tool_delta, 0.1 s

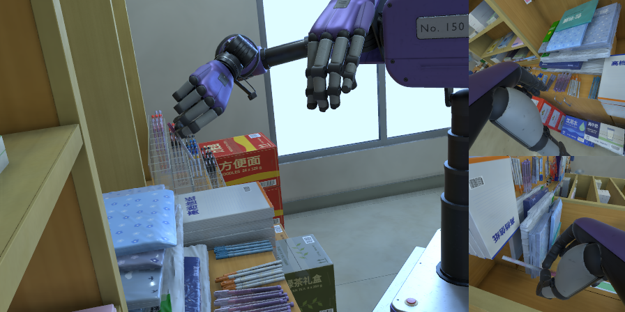R -216 376 1402, -83 53 -14, 16 -1 -99, 0, tips 29 67 196, 33 94 199, 11 79 109, -18 75 98, -39 73 89. L 215 271 1228, 0 100 0, 58 0 81, 168, tips 26 19 216, 37 -182 218, 7 -183 219, -22 -184 213, -49 -181 180. Camera 1451, -4 32 95, 99 12 0

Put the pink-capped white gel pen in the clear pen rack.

R487456521501494500500t501515493i502484491m500500501r499501500l501500500 L500500500500500500500
